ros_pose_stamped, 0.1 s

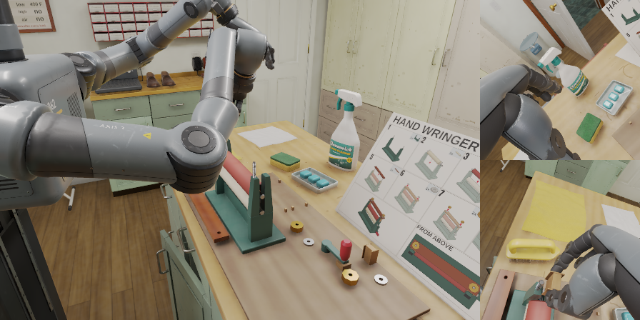R 468 140 233, -26 -17 -95, 6 98 -19, 8, tips 17 29 123, 25 64 124, 6 45 63, -14 43 56. L 569 252 367, 0 0 -100, -100 0 0, 96, tips 17 13 122, 29 -106 123, 6 -107 125, -18 -107 121. Base. Camera 365 -676 503, 16 89 -42, 98 -18 -2
right_pose: {position: {x: 0.4676, y: 0.1396, z: 0.2331}, orientation: {x: -0.042, y: -0.987, z: 0.092, w: 0.127}}
right_gripper: {position: 0.0084}
right_thumb: {thumb_x: 0.0171, thumb_y: 0.0295, thumb_z: 0.1232}
right_index: {index_x: 0.0250, index_y: 0.0638, index_z: 0.1244}
right_middle: {middle_x: 0.0056, middle_y: 0.0449, middle_z: 0.0630}
right_ring: {ring_x: -0.0136, ring_y: 0.0432, ring_z: 0.0560}
left_pose: {position: {x: 0.5688, y: 0.2525, z: 0.3670}, orientation: {x: 0.707, y: -0.707, z: 0.000, w: 0.000}}
left_gripper: {position: 0.0960}
left_thumb: {thumb_x: 0.0169, thumb_y: 0.0127, thumb_z: 0.1219}
left_index: {index_x: 0.0291, index_y: -0.1060, index_z: 0.1235}
left_middle: {middle_x: 0.0056, middle_y: -0.1069, middle_z: 0.1246}
left_ring: {ring_x: -0.0180, ring_y: -0.1070, ring_z: 0.1210}
base: {forward: 0.0000, left: 0.0000, turn_left: 0.000}

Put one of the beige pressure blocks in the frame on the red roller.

right_pose: {position: {x: 0.4679, y: 0.1392, z: 0.2324}, orientation: {x: -0.041, y: -0.987, z: 0.092, w: 0.125}}
right_gripper: {position: 0.0000}
right_thumb: {thumb_x: 0.0200, thumb_y: 0.0417, thumb_z: 0.1201}
right_index: {index_x: 0.0241, index_y: 0.0528, index_z: 0.1212}
right_middle: {middle_x: 0.0056, middle_y: 0.0449, middle_z: 0.0629}
right_ring: {ring_x: -0.0135, ring_y: 0.0432, ring_z: 0.0559}
